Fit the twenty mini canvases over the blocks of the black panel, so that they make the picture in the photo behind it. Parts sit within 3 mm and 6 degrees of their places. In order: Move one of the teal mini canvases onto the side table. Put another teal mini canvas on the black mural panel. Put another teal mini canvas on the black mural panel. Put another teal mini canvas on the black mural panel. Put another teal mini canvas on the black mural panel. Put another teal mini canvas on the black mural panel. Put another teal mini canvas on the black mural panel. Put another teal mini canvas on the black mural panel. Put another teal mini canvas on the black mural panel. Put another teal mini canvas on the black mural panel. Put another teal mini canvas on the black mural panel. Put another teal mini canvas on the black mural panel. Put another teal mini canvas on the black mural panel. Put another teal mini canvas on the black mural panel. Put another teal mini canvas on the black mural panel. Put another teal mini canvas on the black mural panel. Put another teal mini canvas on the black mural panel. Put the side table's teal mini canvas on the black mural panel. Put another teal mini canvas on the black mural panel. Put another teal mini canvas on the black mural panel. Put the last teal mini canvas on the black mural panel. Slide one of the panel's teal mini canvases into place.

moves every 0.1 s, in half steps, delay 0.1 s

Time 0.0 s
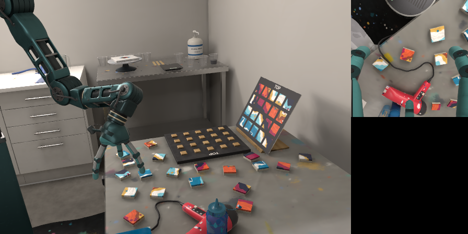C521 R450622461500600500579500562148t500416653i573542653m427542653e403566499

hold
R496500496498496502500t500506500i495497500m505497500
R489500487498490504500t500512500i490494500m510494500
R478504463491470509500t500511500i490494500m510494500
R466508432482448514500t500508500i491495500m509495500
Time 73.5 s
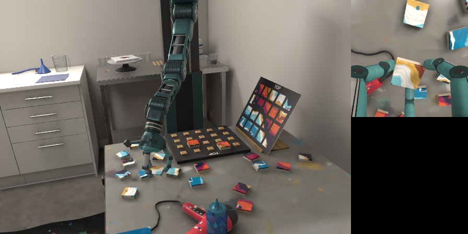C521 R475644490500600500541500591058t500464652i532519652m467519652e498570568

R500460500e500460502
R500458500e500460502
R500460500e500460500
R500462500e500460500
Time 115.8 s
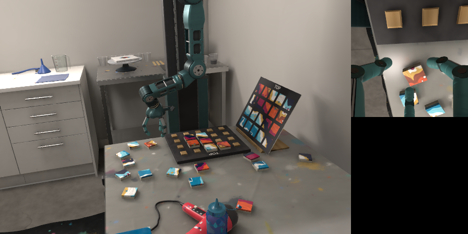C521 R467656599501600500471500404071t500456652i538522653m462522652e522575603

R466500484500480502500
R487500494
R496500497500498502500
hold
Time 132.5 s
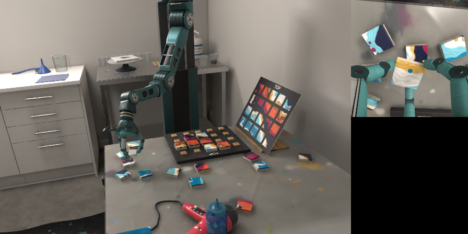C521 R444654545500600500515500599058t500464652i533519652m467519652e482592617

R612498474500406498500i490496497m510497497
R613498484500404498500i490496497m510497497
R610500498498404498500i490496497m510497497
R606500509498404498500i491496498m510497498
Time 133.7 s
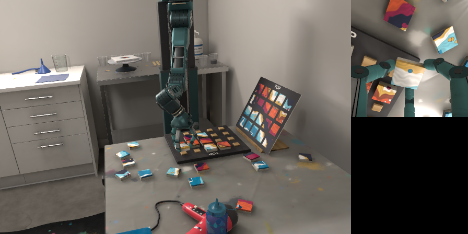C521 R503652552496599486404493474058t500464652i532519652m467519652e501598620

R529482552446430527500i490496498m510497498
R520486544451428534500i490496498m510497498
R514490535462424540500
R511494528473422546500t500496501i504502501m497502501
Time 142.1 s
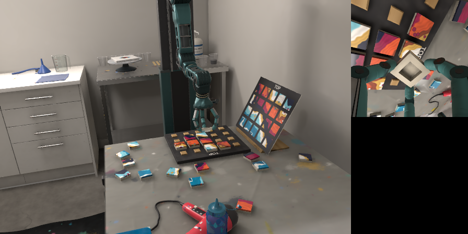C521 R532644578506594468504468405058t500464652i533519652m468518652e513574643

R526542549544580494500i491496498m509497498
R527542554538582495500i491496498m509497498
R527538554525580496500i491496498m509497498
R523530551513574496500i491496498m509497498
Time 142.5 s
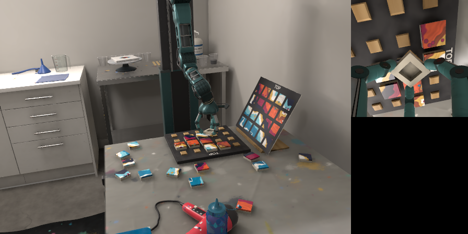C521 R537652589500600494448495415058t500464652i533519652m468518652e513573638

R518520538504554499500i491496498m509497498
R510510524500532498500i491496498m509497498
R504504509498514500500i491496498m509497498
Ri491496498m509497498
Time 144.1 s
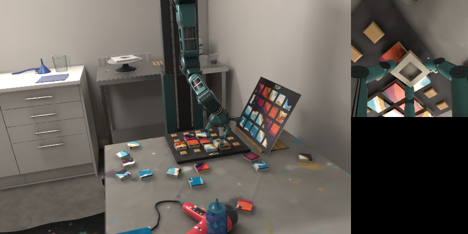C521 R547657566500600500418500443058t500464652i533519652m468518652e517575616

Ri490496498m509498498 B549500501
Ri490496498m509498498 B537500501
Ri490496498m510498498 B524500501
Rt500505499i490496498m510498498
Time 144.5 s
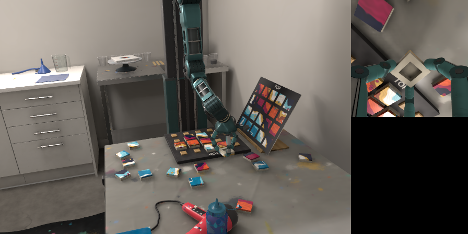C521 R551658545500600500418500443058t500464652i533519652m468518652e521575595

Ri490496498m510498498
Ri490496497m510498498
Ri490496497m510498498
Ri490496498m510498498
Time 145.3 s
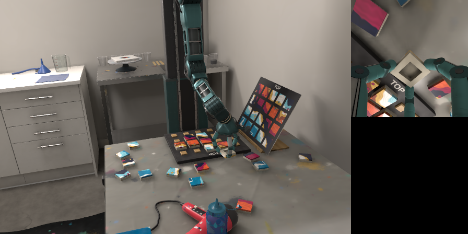C521 R551657543500600500418500443058t500464652i533519652m468519652e522575593

Ri490497498m510498498
Ri490497498m510498498
R498512491i490497498m510498498
R495528483i490497498m510498498
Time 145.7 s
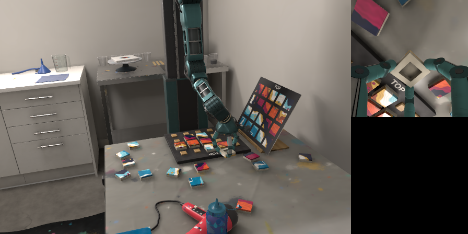C521 R551657544500600500418500443058t500464652i533519652m468519652e522575593

R495538481500502500500i490497498m510498498
R498540489i490497498m510498498
R498534498i490497498m510498498
R498526500i490497498m510498498
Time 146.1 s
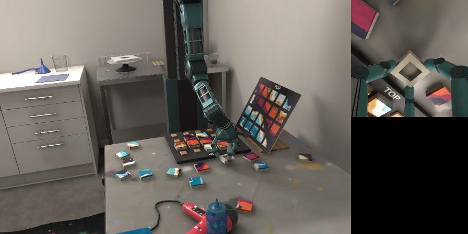C521 R551664541500600500418500443058t500464652i533519652m468519652e523574587

R500518502i490497498m510498498
R500512500i490497498m510498498
Ri490497498m510498498
Ri490497498m510498498
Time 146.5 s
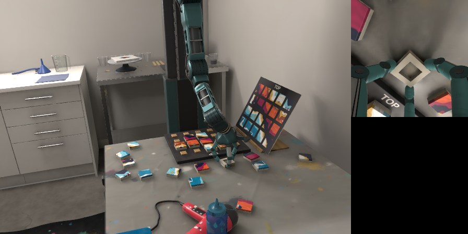C521 R550668541500600500418500443058t500464652i533519652m468519652e524573584

R500500500i490497498m510498498
Ri490497498m510498498
Rt500504499i490497498m510498498
Rt500502499i495499499m505499499
R500498500t500499500i501500500m499500500
hold
Rt500498500i501501500m499501500
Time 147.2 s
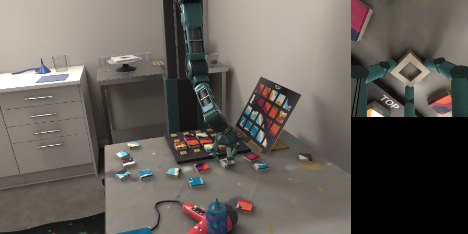C521 R550669541500600500418500443059t500463652i534520652m467519652e524573584

R500498500t500498500i502501500m498501500
R500496500t500497500i503502500m497502500
R500492500t500494500i504502500m496502500
R500486500t500495500i502501500
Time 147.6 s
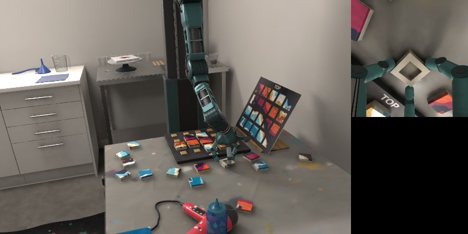C521 R550668541500600500418500443064t500461652i536521652m465520652e524573584

R500472500
R500458500500498500500
R498456510500486500500
R496464520500468500500
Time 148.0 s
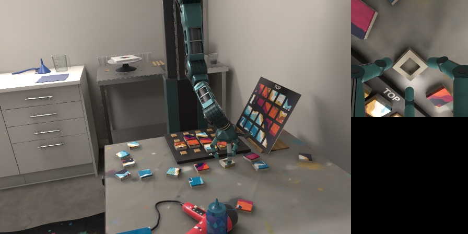C521 R550663541500600500418500443071t500456652i538522652m462522652e523574588

R491476535498446500500
R485486548496426499500
R476494554492414500500
R470494553487410502500
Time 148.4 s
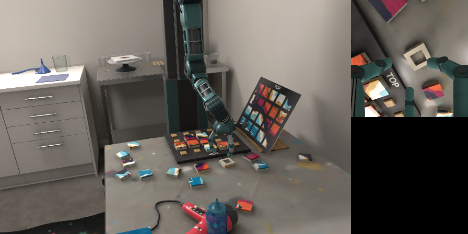C521 R549657547501600498443499418071t500456652i538522652m462522652e522575593

R465492546481410503500
R462490540477410502500
R462492529479408504500
R461494521486408508500
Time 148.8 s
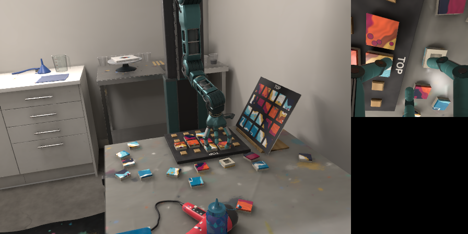C521 R542655557504599486503486401071t500456652i538522652m462522652e518576606

R463498513496408511500
R466502508505408515500
R469504502511408516500
R472504497515410517500
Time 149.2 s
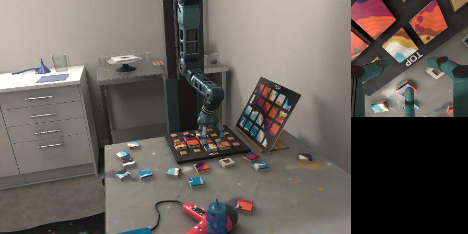C521 R534655560508599486564484425071t500456652i538522652m462522652e515575613

R474504495513410517500
R475502493511408516500
R467502490507410520500
R458500484501412525500
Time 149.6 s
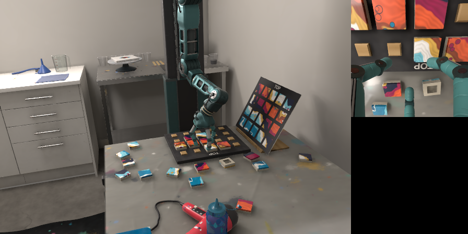C521 R528656560501600498598499479071t500456652i538522652m462522652e515575611

R456500473496412530500
R457498459489412535500
R468498445481416535500
R484498436475418534500
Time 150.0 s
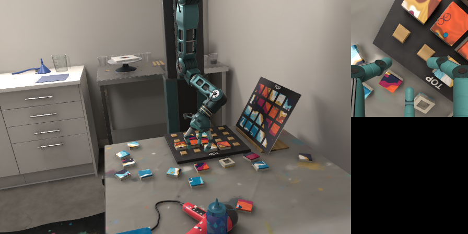C521 R519655554483598492590519540071t500456652i538522652m462522652e512575615

R507500432468418531500
R529500434465418526500
R551500446464420520500
R569500460465422514500
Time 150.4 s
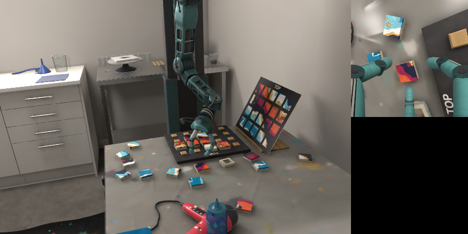C521 R519655539475588460547547575071t500456652i538522652m462522652e508574618

R583502481468424506500
R593502501474426499500
R593500524480430496500
R586500542487434495500
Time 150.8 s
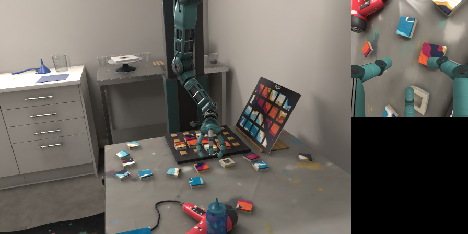C521 R535654534498575434501566575071t500456652i538522652m462522652e507574618

R567500545493448495500
R542500534499468496500
R521500518501484496500
hold
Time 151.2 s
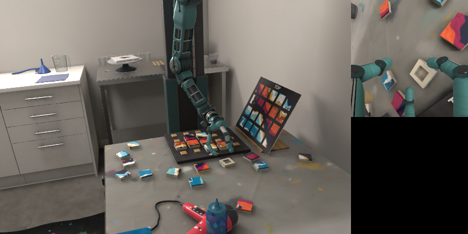C521 R550654541523571433476571566071t500456652i538522652m462522652e504573620

hold
R500502500
R500512500t500497500i503502500m497502500
R502522500500498500500
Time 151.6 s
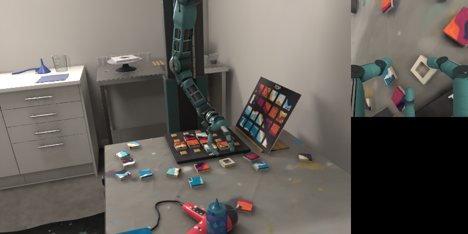C521 R551655542526571434474571566071t500456652i538522652m462522652e504573620

R504532499
R502538498
R502538498t500499500
R500534500
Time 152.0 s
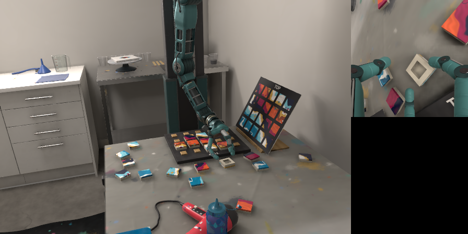C521 R551661542526571434474571566077t500453652i541524652m460523652e509574615

R500526500
R500516500
R500508500
hold
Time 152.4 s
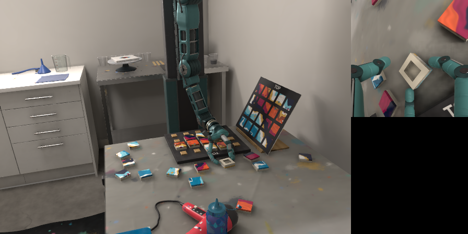C521 R551666542526570434474571565077t500453652i541524652m460523652e516575608

hold
Rt500503500i498499500m502499500
R498506500t500508500i493496500m507496500
Rt500512500i490494500m510494500
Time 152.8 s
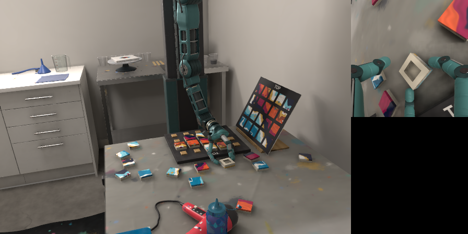C521 R551666542526570434474571565076t500453652i540523652m460523652e516575607

R500504500t500502500i498499500m502499500
Rt500505499i493496499m507496499
Rt500507498i490494498m510494498
Rt500509498i489494497m511494497
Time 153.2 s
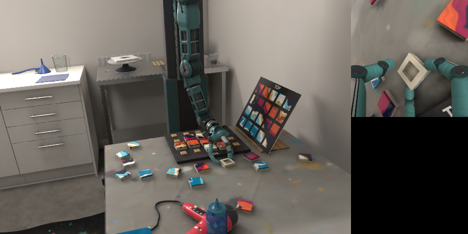C521 R551667542526571434474571566060t500461652i534519652m467519652e517576606

hold
hold
hold
R500486500
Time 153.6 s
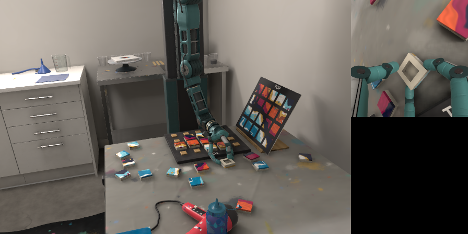C521 R551667542526571434474571566052t500470650i532519652m468518652e517576606

R500468500
R498448502
R498438502
R500442500502504500500
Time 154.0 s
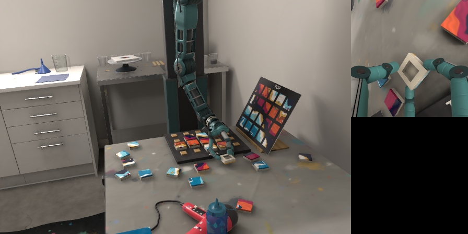C521 R551660542526571435474570566052t500470650i532519652m468518652e510575614

R503454496506508501500
R505474497510514502500
R505490497513518505500
R505500497519524506500
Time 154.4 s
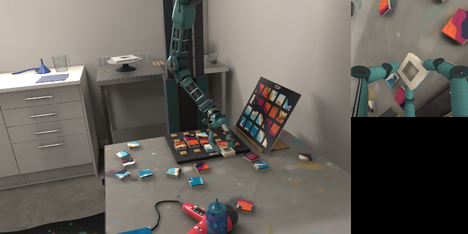C521 R551652542521575437478566571052t500470650i532519652m468518652e501572621

R505502497523528506500
R504502499529534506500
R507504497534540504500
R507504495542548502500
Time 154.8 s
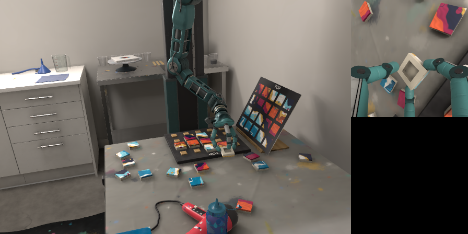C521 R552652542506586449492552585052t500470650i532519652m468518652e501573616

R507504495549556497500
R507504497555562490500
R507506497558566484500
R507506495557568476500
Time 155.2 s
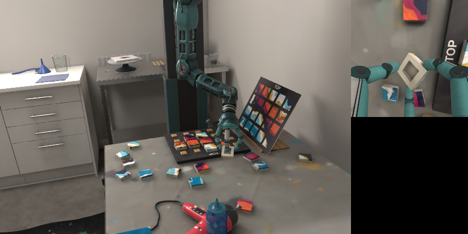C521 R553653542495598482531519593052t500470650i532519652m468518652e512575610

R505506495555568470500
R503506494549568464500
R501506496544568459500
R500506498536564458500
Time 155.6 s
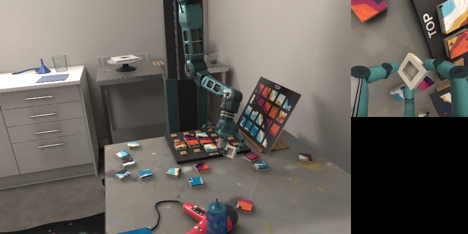C521 R554655542518597517570475567052t500470650i532519652m468518652e523575599

R500506500528556458500
R502504500518540471500
R502502500509522483500
R502502500503510494500
